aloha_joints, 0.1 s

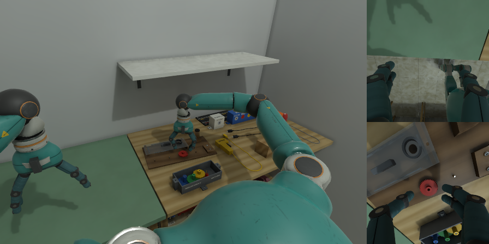R joints 130 56 -88 84 -76 85 -5, 590 -124 60, 0 0 -100, -49 -87 -1, 55, tips 0 -37 145, 12 36 147, -12 35 146. L joints 155 112 -86 121 -60 112 -43, 361 361 221, 0 0 -100, 0 -100 0, 126, tips 0 75 145, 12 -74 147, -12 -74 147. Torso joints 291. Base. Camera -94 239 617, 78 -41 -48, -46 -89 2
[2.708, 1.950, -1.506, 2.109, -1.041, 1.959, -0.759, 1.00, 0.000, 0.075, 0.145, 0.012, -0.074, 0.147, -0.012, -0.074, 0.147, 2.277, 0.981, -1.539, 1.470, -1.324, 1.492, -0.089, 0.44, 0.000, -0.037, 0.145, 0.012, 0.036, 0.147, -0.012, 0.035, 0.146, 0.291, 0.000, 0.000, 0.000]

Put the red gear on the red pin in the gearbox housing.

[2.708, 1.950, -1.506, 2.109, -1.041, 1.959, -0.759, 1.00, 0.000, 0.075, 0.145, 0.012, -0.074, 0.147, -0.012, -0.074, 0.147, 2.272, 0.978, -1.543, 1.474, -1.329, 1.486, -0.077, 0.44, 0.000, -0.037, 0.145, 0.012, 0.036, 0.147, -0.012, 0.036, 0.146, 0.291, 0.000, 0.000, 0.000]
